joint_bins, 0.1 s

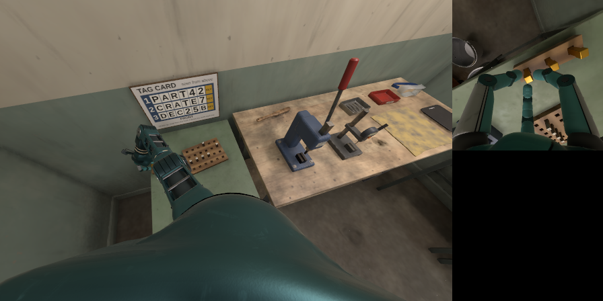R joints -46 51 33 40 -88 72, 418 447 63, 7 9 -99, 85 -53 1, 24, tips 0 -20 152, 18 10 153, -18 10 153. Torso joints 758. Base. Camera 99 9 789, 53 7 -84, 12 -99 0

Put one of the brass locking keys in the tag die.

128 127 129 128 128 128 27 128 130 128 127 126 128 130 127 128 128 128 128 128
